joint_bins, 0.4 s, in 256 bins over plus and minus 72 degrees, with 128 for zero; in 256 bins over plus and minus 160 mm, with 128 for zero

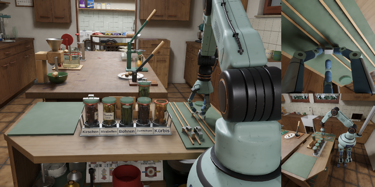R joints 121 52 90 11 43 -32, -318 -484 54, 0 0 -100, -11 -99 0, 36, tips 0 -26 147, 22 13 146, -22 13 146. Torso joints 268. Base. Camera 407 341 465, -42 -86 -30, -90 43 3

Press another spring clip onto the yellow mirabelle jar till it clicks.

128 128 128 128 128 128 47 128 132 128 125 127 128 131 126 128 128 128 128 128
